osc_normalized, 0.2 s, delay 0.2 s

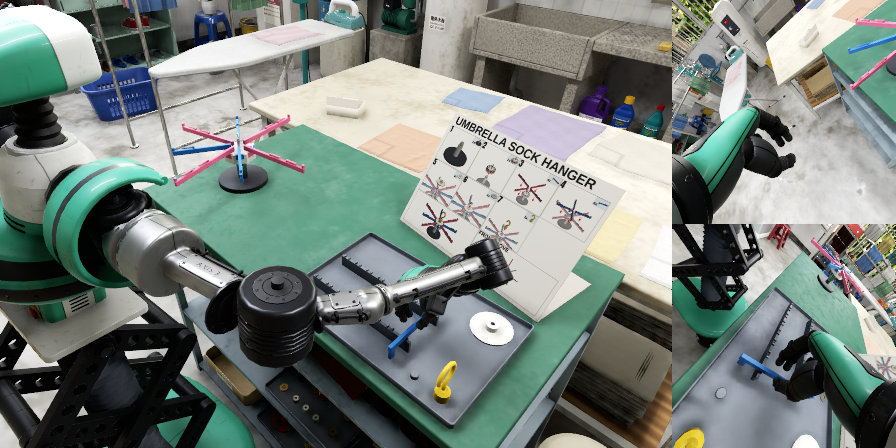R 361 -555 917, 0 0 -100, 10 100 0, 16, tips 15 31 124, 24 62 125, 6 62 125, -10 40 66, -22 39 60. L 395 561 1132, 1 0 -100, -100 0 -1, 18, tips 15 -30 125, 24 -63 125, 6 -63 125, -10 -40 66, -21 -39 60. Base. Camera -176 -811 1578, 61 50 -61, 63 -77 0

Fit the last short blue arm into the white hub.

[0.001, -0.001, -0.053, 0.000, 0.000, 0.000, 0.73, 0.002, -0.025, 0.004, 0.000, 0.000, 0.000, 0.000, 0.000, 0.000, 0.000, 0.000, 0.000, 0.000, 0.000, 0.000, 0.000, 0.000, 0.000, 0.000, 0.000, 0.000, 0.63, 0.000, 0.000, 0.000, 0.000, 0.000, 0.000, 0.000, 0.000, 0.000, 0.000, 0.000, 0.000, 0.000, 0.000, 0.000, 0.000, 0.000, 0.000]
